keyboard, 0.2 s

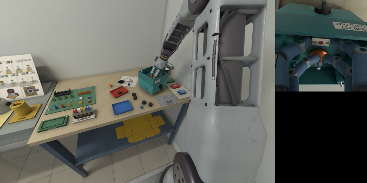R 134 380 654, -22 97 15, -67 -4 -74, 33, tips 18 -24 146, 18 25 147, -18 11 142, -18 -11 142. Base. Head -19 39. Camera 503, 0 63 78, 100 0 0

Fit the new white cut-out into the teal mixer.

> r3 z4 thumb 0 -4 0 index 0 4 0 middle 0 3 0 ring 0 -3 0
